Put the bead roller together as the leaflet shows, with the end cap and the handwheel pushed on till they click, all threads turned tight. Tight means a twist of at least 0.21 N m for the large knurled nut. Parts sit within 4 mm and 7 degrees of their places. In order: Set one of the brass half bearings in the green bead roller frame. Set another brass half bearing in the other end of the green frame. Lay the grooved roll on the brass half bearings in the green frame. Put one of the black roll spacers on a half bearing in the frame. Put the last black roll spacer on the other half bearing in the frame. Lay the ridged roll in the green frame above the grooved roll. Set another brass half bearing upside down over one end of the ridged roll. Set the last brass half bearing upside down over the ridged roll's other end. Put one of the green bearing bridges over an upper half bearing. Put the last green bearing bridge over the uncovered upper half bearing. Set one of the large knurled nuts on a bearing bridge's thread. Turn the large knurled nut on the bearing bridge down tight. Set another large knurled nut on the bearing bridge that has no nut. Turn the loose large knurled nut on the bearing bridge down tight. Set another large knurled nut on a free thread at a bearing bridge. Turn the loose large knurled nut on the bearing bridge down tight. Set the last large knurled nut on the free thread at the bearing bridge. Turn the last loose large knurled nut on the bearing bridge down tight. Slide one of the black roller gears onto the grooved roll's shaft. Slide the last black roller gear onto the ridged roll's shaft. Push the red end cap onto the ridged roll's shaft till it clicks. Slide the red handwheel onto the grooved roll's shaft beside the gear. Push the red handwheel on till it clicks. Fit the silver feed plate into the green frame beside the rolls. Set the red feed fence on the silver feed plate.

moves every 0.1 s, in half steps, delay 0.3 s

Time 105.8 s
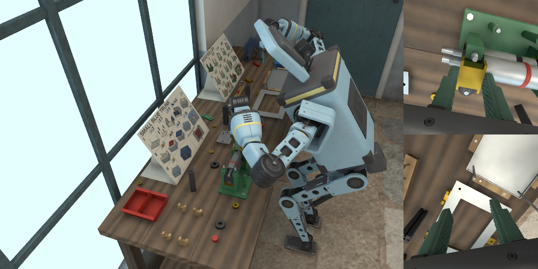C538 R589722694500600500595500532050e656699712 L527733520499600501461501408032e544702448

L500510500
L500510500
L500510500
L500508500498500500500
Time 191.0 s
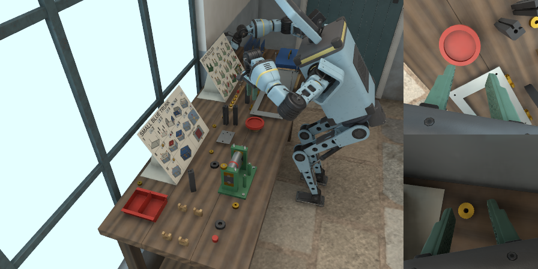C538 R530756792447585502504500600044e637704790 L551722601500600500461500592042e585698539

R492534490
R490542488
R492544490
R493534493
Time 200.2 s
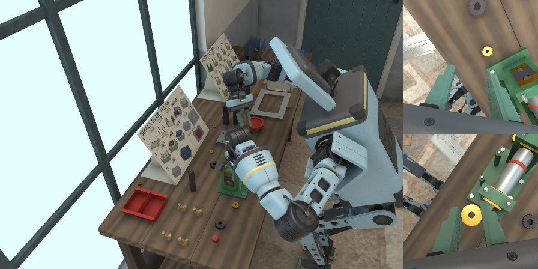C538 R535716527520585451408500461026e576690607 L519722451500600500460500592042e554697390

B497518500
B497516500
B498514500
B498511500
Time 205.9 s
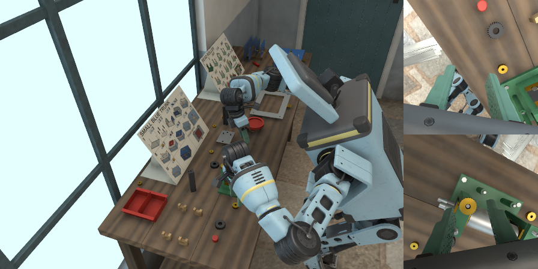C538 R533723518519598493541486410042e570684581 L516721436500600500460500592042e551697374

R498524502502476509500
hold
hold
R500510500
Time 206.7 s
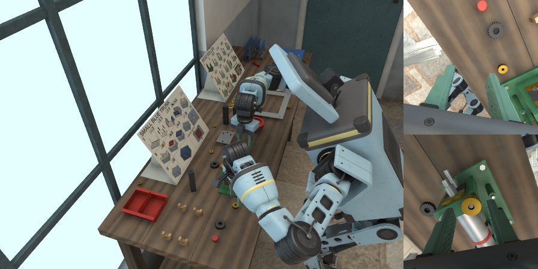C538 R532731518501600501578500438042e570688584 L516722436500600500460500592042e551697374

hold
hold
R500498498500500500474
hold
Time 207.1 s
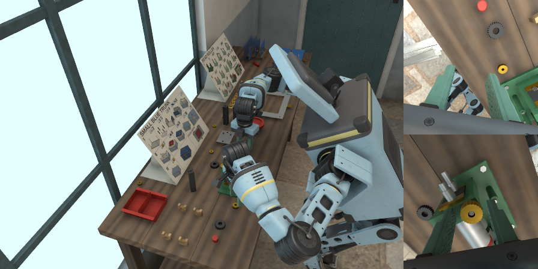C538 R532735519501600501578500438042e570689584 L516722436500600500460500592042e551697374

R500500500
hold
hold
hold
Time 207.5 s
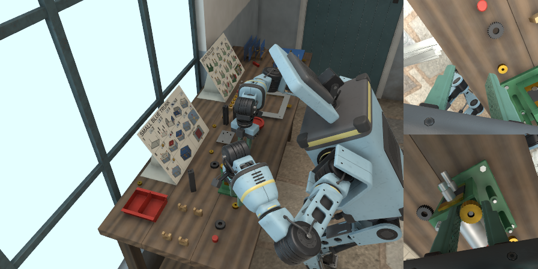C538 R532735518501600501578500438026e570689584 L516722436500600500460500592042e551697374

R498502500502550500500
R498502500502600500500e504482499
R498502500500618502500
R498504500500620502500
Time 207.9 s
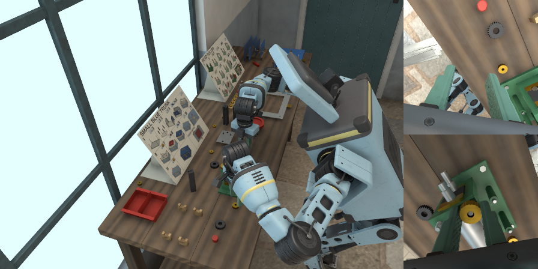C538 R532735518501600501578500438026e570689584 L516722436500600500460500592042e551697374

R500504500500620500500
R500504500500620500500e506478499
R500504500502622500500
R498504500502622500500
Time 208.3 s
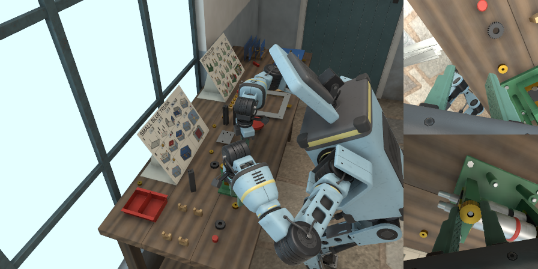C538 R532735518501600501498501400026e571685584 L516721436500600500460500592042e551697374

R498504500500620500500
R498504500500620500500e507478497
R498504500500620500500
R498504500502620500500
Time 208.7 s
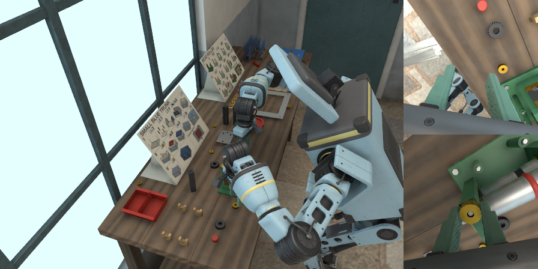C538 R532735518501600501428501431026e572682584 L516721436500600500460500592042e551697374

R498504500502620500500e508474491
R498504500500620500500
R498504500500620500500e510470490
R498504500502622500500
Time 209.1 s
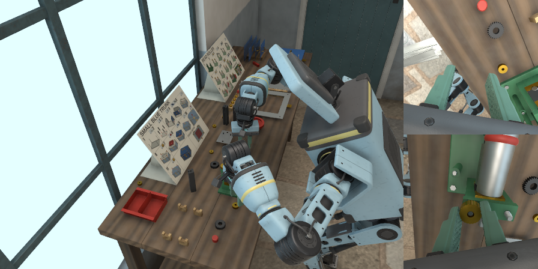C538 R533735518501600500403500524026e574675583 L516721436500600500460500592042e551697374

R498504500502620500500
R498504500500620500500
R498504500500620502500e514466482
R498504500502620500500
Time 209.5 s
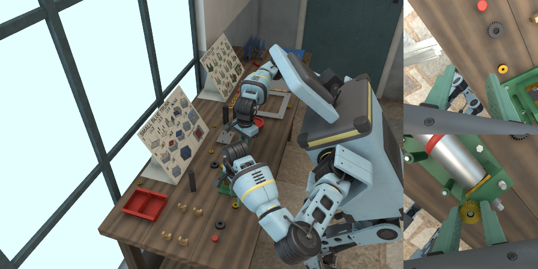C538 R533735518500600500448500586026e576670581 L516721436500600500460500592042e551697374

R498504500502622500500
R498504500502622500500
R498504500502620500500e516466471
R498504502502620500500
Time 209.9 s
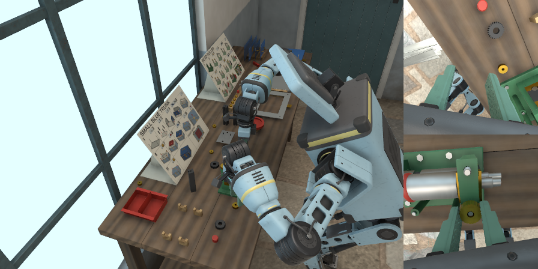C538 R533735518500600500544499590026e579662577 L516722436500600500460500592042e551697374

R498504502502620500500
R498504502502612500500
R498504502500572500500
hold
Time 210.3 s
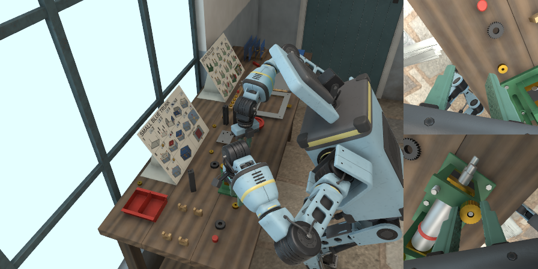C538 R533735518500600501598500521026e583655571 L516721436500600500460500592042e551697374

R498504502502504500500
hold
hold
R500500500500500500500
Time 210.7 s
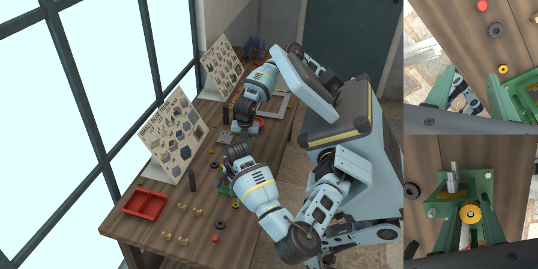C538 R533735518500600500598500478026e584653568 L516722436500600500460500592042e551697374

hold
hold
hold
R500500500500500500510
R500500500500500500508
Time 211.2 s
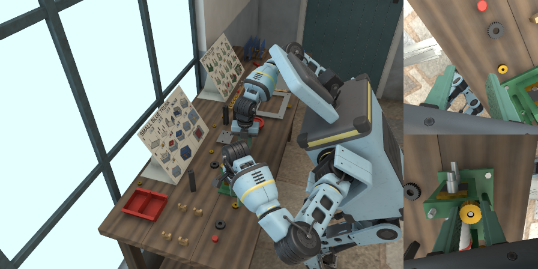C538 R533735518500600501597500477026e584653568 L516722436500600500460500592042e551697374

hold
hold
R500500500500496500500
R500502500500458500500e477536534
R500504500500410500500e458574565
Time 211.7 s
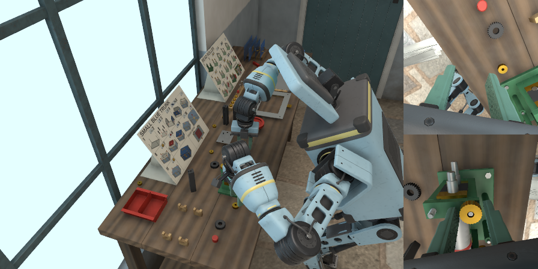C538 R533735518500600501597500477034e584653568 L516722436500600500460500592042e551697374

R497504504500386500500
R498502502500382500500
R500498498500380500500
R500500498500380500500
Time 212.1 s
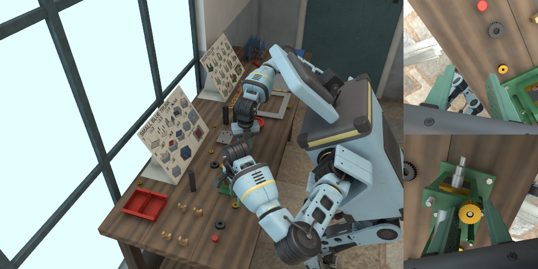C538 R532735519500600501595500532034e579663577 L516722436500600500460500592042e551697374

R500502500500380500500
R500502500500380498500
R500500500500380498500
R500498500500380500500
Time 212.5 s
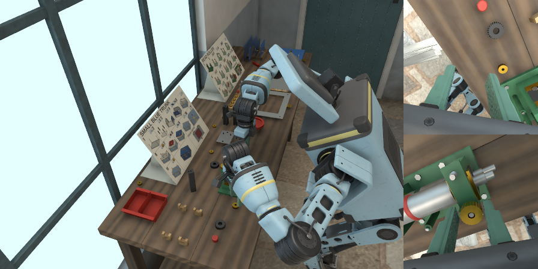C538 R532735518500600501535499594034e576671581 L516722436500600500460500592042e551697374

R500500500498380500500
R500500500498380500500e495520507
R500500500500384500500
R500500500500392500500e498508502
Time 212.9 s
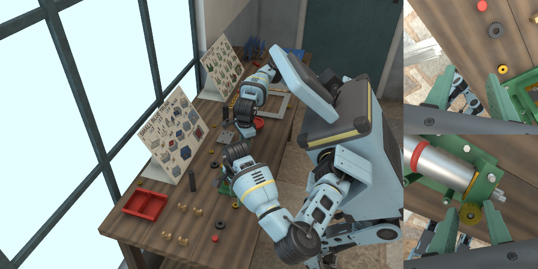C538 R532735518500600500449500586034e573678583 L516722436500600500460500592042e551697374

R500502498500392500500
R500500500500386500500
R500500500500382500500e495518503
R500500500500380500500
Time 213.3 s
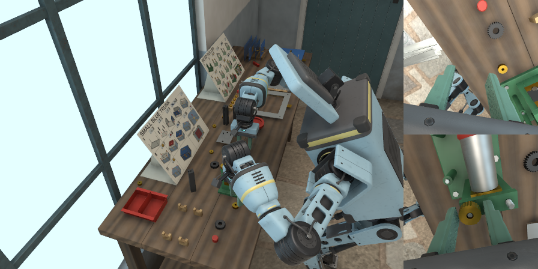C538 R532735518500600500402500519034e572681584 L516722436500600500460500592042e551697374

R500500500500380500500
R502502500500380498500
R500500500500380500500e495514497
R500500500500380500500
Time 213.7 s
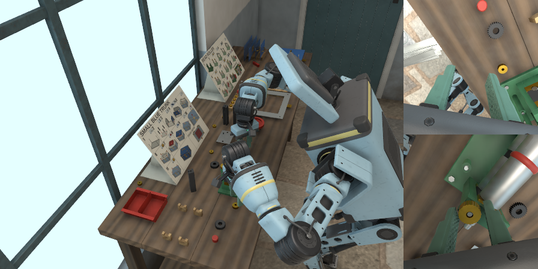C538 R532735518500600500423501436034e571685584 L516722436500600500460500592042e551697374

R500500500500380500500
R500500500500380500500
R500500500500378500500
R500500500500380500500e498510500
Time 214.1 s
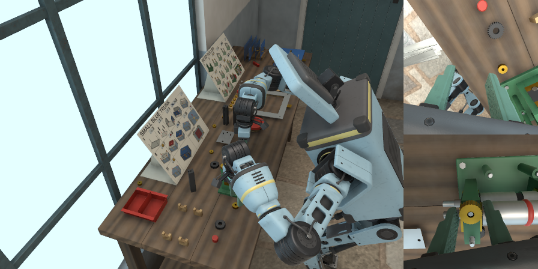C538 R532735518500600501502501400034e570689585 L516722436500600500460500592042e551697374

R500500500500406498500
R500500500500454500500
R500500500500488500482
hold
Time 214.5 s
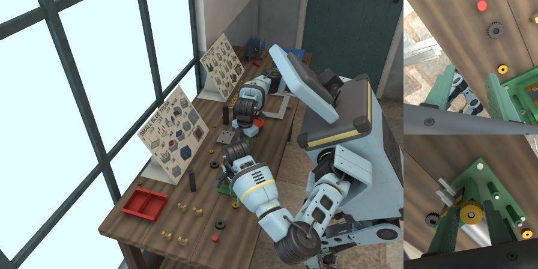C538 R532735518500600501571500429034e570691585 L516722436500600500460500592042e551697374

hold
hold
R498500500500528500500
R498500500502574500500
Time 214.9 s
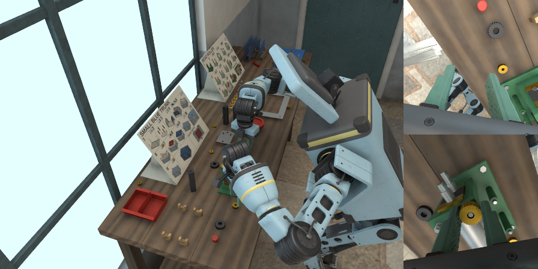C538 R533735518501600501578500438027e570692584 L516721436500600500460500592042e551697374

R498500500502608500500
R498500500500622500500e504482501
R498500500500622502500
R498500500502622502500
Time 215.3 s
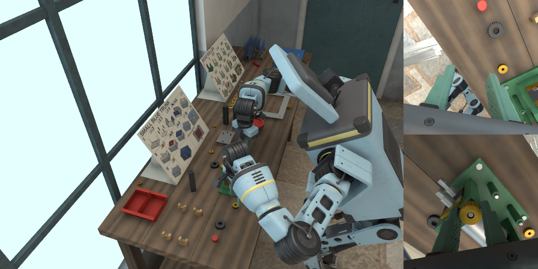C538 R533735518501600501543500410027e570691584 L516721436500600500460500592042e551697374

R498500500502622500500
R498500500502622500500e506478499
R498500500502622500500
R498500500502622500500
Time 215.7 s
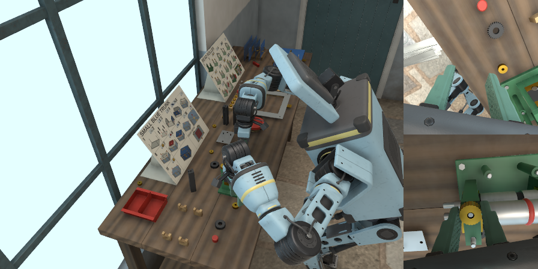C538 R533735518501600500456501410027e571687584 L516722436500600500460500592042e551697374

R498500500502622500500
R498500500502622500500e507474495
R498500500500622500500
R498500500500622500500
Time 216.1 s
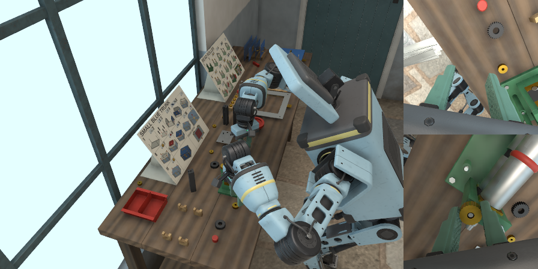C538 R533735518501600500402501479027e572683584 L516721436500600500460500592042e551697374

R498500500502622500500
R498500500502622500500
R498500500500622500500e510468492
R498500500500622500500
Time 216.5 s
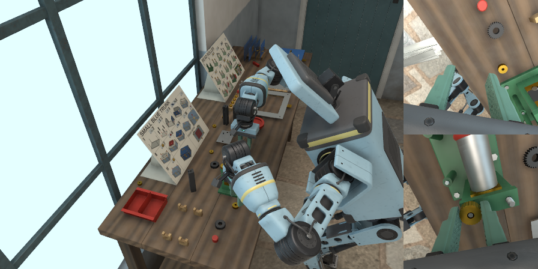C538 R533735518500600500416500554027e573679584 L516722436500600500460500592042e551697374

R498500500502622500500
R498500500502620500500
R498500500502620500500
R498500500502622500500e514466482
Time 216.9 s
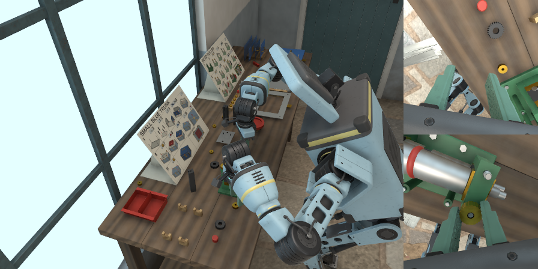C538 R532736518500600500502500600027e575672582 L516722436500600500460500592042e551697374

R498502500502622500500
R498502500502620500500
R498502500502620500500
R498502500502620500500
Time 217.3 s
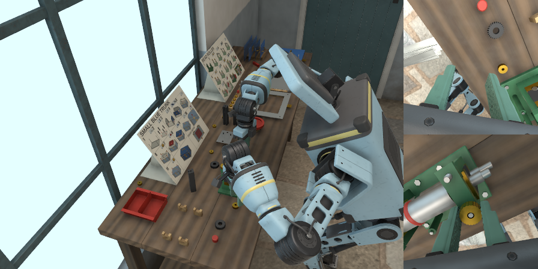C538 R532736518500600500572500569027e577667580 L516722436500600500460500592042e551697374

R498502500502594500500
R498502500500546500500
R498502500500512500500
R498502500500502500500
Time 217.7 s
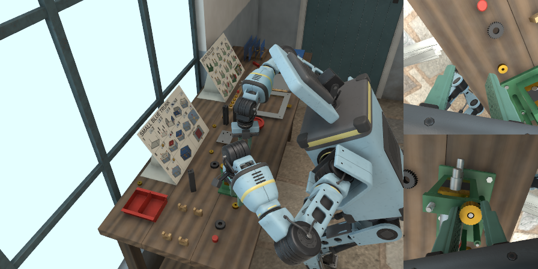C538 R533736518500600501599500484027e580660574 L516721436500600500460500592042e551697374

hold
hold
R498502500500500500510
R498502500500500500507
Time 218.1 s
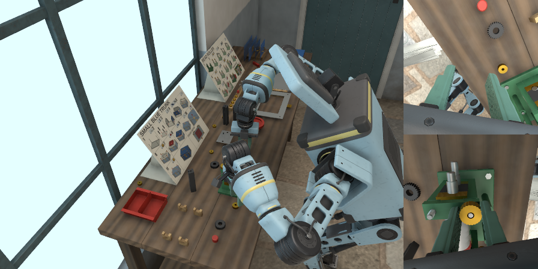C538 R533736518500600501598500478027e581659574 L516721436500600500460500592042e551697374

hold
R500500500
R502500500500472500500e500502502
R502500500500424500500e488526520
R500500500500392500500e477546532
